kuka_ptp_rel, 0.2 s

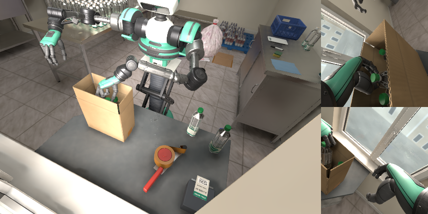R joints 95 81 -72 106 90 -61 13, 521 -332 361, 12 12 -99, 96 25 15, 54, tips 15 12 125, 23 81 125, 7 81 126, -10 40 66, -21 39 59. L joints 74 27 -63 95 60 -66 -6, 562 -23 264, 29 5 -95, -45 89 -9, 20, tips 14 -28 124, 23 -61 125, 6 -65 125, -10 -43 56, -22 -42 51. Torso joints 290. Base. Camera 969 400 792, -66 -23 -72, -41 91 8

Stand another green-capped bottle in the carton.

R: GRIP(54.3)
L: PTP_REL {A1 -2.23, A2 0.41, A3 -0.89, A4 0.14, A5 -1.76, A6 2.07, A7 -0.02}
L: GRIP(5.9)
